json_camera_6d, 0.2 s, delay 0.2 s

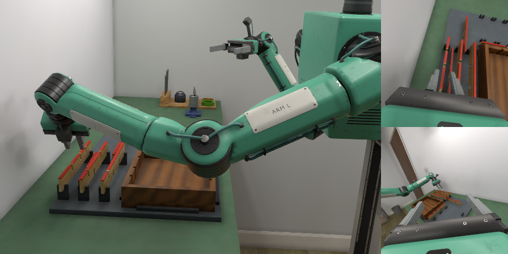R 122 -277 1552, -75 23 -62, -66 -19 72, 110. L -305 45 1142, -2 58 82, 100 5 -1, 27. Base. Camera 510, 4 -96 -29
{"right": {"position": [0.122, -0.277, 1.552], "rotation": [-0.050, -0.953, -0.300, -0.662, -0.193, 0.724], "gripper": 0.110}, "left": {"position": [-0.305, 0.045, 1.142], "rotation": [0.048, -0.815, 0.577, 0.999, 0.048, -0.015], "gripper": 0.027}, "base": [0.000, 0.000, 0.000]}

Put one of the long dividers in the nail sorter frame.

{"right": {"position": [0.122, -0.277, 1.552], "rotation": [-0.049, -0.952, -0.301, -0.662, -0.195, 0.724], "gripper": 0.110}, "left": {"position": [-0.306, 0.071, 1.157], "rotation": [0.051, -0.818, 0.572, 0.999, 0.045, -0.025], "gripper": 0.027}, "base": [0.000, 0.000, 0.000]}
